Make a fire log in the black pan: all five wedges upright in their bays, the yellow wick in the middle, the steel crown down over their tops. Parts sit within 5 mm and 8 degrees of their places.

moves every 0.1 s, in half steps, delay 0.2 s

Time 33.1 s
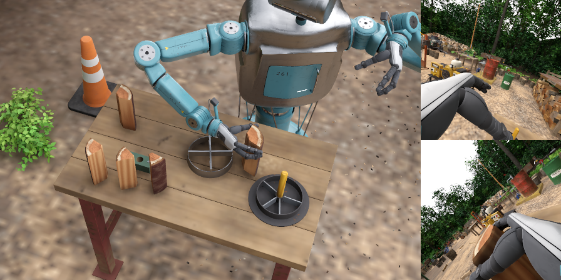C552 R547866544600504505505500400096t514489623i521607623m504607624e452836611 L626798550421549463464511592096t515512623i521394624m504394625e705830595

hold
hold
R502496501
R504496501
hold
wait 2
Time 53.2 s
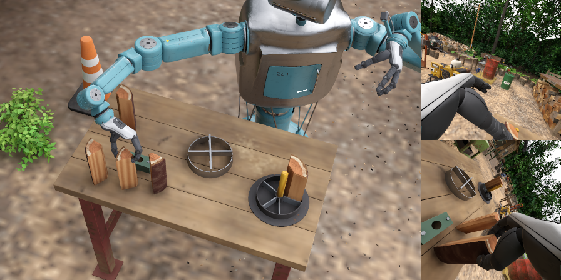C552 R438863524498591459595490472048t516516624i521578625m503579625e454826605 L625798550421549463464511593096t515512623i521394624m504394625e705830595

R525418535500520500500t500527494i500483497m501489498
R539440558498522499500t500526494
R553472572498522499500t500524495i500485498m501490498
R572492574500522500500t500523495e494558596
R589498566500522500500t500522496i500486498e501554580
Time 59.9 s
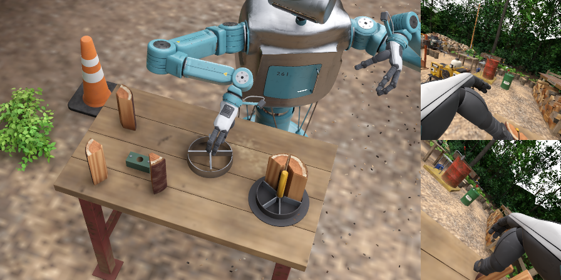C552 R506849524478593470454463420066t515506625i521588625m504587625e462816591 L626798550421549463464511593096t515512623i521394624m504394625e705830596

R380494510487534481500
R382494510487534479500
R380496510488532478500
R380496510490532478500
R380498510490534478500
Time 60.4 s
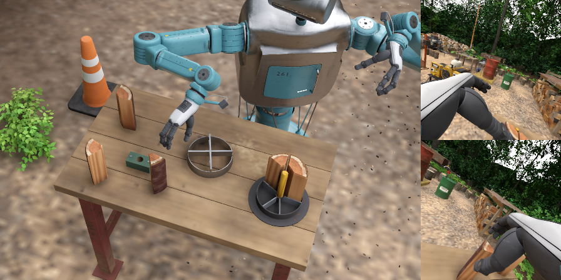C552 R474847527486593465425467443066t515506625i521588625m504587625e451826612 L626798550421549463464511593096t515512623i521394624m504394625e705830595

R380498510490534478500
R382500510492532479500
R382502510492532477500
R380504510493532475500
R382508510495532475500
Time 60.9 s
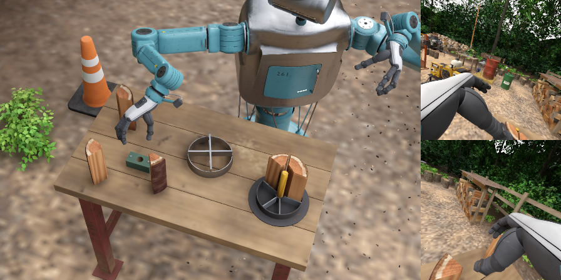C552 R441847529495592461406482472066t515506625i521588625m504587625e449831623 L626798550421549463464511593096t515512623i521394624m504394625e705830595

R393512509496530478500
R406514507498526480500
R428512503498520485500
R453508503499514489500
R477504501
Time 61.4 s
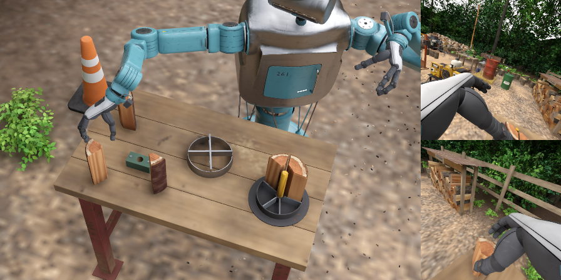C552 R415850531504591458400503497066t515506625i521588625m504587625e449830621 L626798550421549463464511592096t515512623i521394624m504394625e705830595

hold
hold
hold
R502522501
R502544501
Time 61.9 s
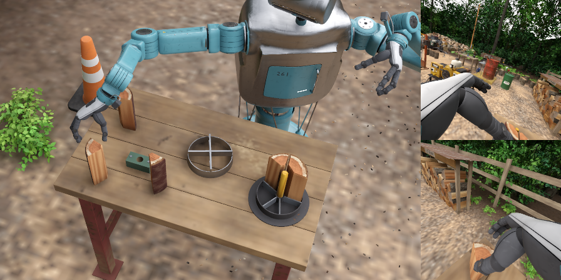C552 R412851531504591458400505500066t515506625i521588625m504587625e450830620 L626798550421549463464511592096t515512623i521394624m504394625e705830595

R500552500501502498500
R500548500t500501500i500497500m500497500
R500536500500500500500t500507500i500491500m500492500
R500524500t500511500i500488500m500489500
R500512500t500510500i500495500m500495500
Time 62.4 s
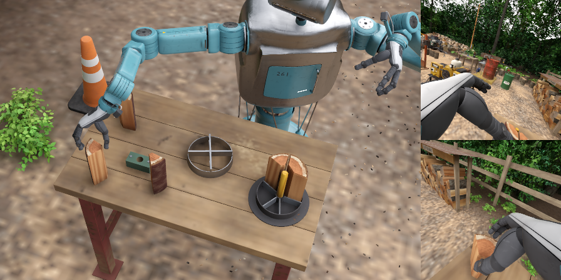C552 R412862531504591458400505500062t516508625i521584625m504584625e449831622 L626798550421549463464511592096t515512623i521394624m504394625e705830595

Rt500503500i500495500m500495500
Rt500503499m500498499
Rt500514498i499488499m500494499
Rt501526495i499483497m500491498
Rt502528494i499482496m500491498
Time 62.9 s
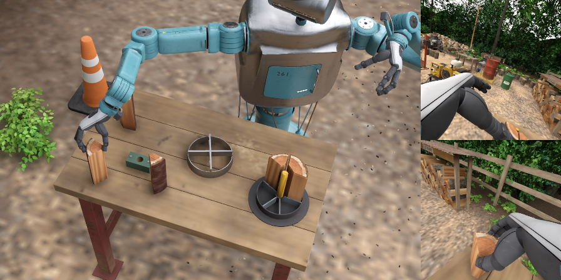C552 R412864531504591458400505500050t515513624i521578626m504578625e449832623 L626798550421549463464511592096t515512623i521394624m504394625e705830595

R501496498t502530493i499480495m500488497
R501476498500494500500
R504450493500488500500
R516434467500478500500t502529494i500481496
R531436440500468500500t502526495i500482497m501490498
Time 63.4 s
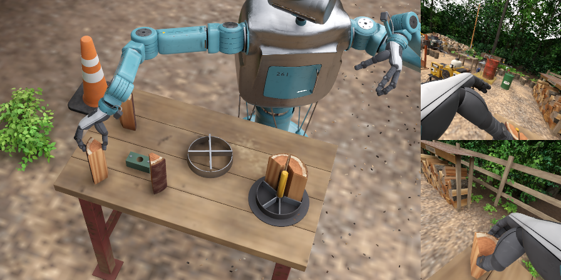C552 R412859531506591459400505496048t515514624i521577625m503578625e449831622 L625798550421549463464511592096t515512623i521394624m504394625e705830595

R545460420500464500500t502524495i500484497m501491498
R556486412500464500500t502521496i500486497m501492498
R567498416498464499500t502519497i500487498
R577498423498464499500t502517498i499488498m500493499
R587498434498464499500t502518497i499488498e513486462
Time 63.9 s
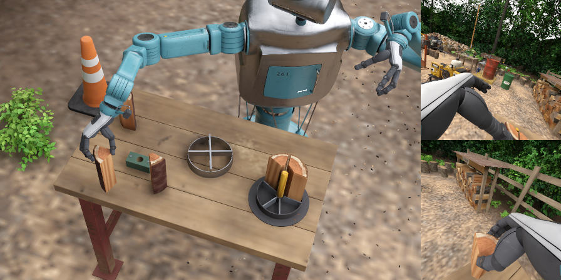C552 R426851510520591463407506464048t515514624i522577625m504578625e453826607 L626798550421549463463511592096t515512623i521394624m504394625e705830595

R594498445499464502500t502520497e514484469
R600498459499464502500t502521496i500487497m501492498
R605498469500464500500t502523496i500485497
R606500480499464498500t502524496m501491498
R608498487499464498500t502525495i499484497
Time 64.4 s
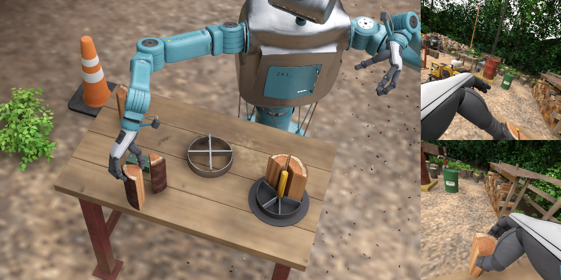C552 R452851497530591471424505435048t515514624i521576625m504577626e457823599 L626798550421549463464511592096t515512623i521394624m504394625e705830595

R607498492500464500500
R609498493500462500500
R611500494501462498500e513494479
R609498493501464498500t502524496e516488475
R609498493500464500500
